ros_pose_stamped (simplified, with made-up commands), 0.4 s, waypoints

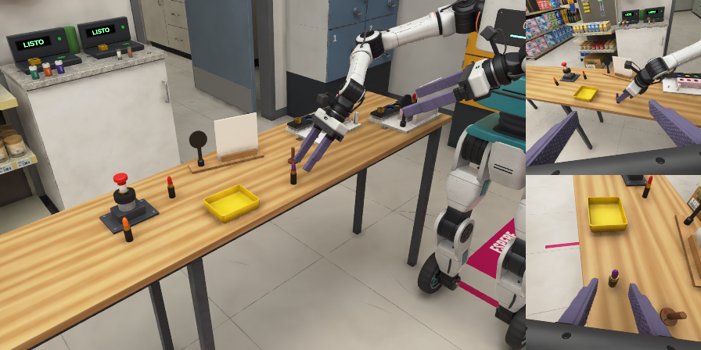R 657 -360 868, 58 -19 -79, -31 -95 0, 56. L 574 -57 1130, 32 -80 -50, -93 -37 0, 128. Base. Camera 1482 499 1531, -53 -68 -51, -78 63 -4
right_pose: {position: {x: 0.6568, y: -0.3600, z: 0.8681}, orientation: {x: 0.935, y: -0.147, z: 0.320, w: 0.051}}
right_gripper: {position: 0.0558}
left_pose: {position: {x: 0.5736, y: -0.0567, z: 1.1300}, orientation: {x: 0.718, y: -0.484, z: 0.415, w: 0.280}}
left_gripper: {position: 0.1280}
base: {forward: 0.0000, left: 0.0000, turn_left: 0.000}

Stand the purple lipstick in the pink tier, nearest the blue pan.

right_pose: {position: {x: 0.6897, y: -0.3704, z: 0.8385}, orientation: {x: 0.933, y: -0.147, z: 0.323, w: 0.052}}
left_pose: {position: {x: 0.5736, y: -0.0567, z: 1.1299}, orientation: {x: 0.718, y: -0.484, z: 0.415, w: 0.280}}
base: {forward: -0.0002, left: 0.0000, turn_left: 0.000}
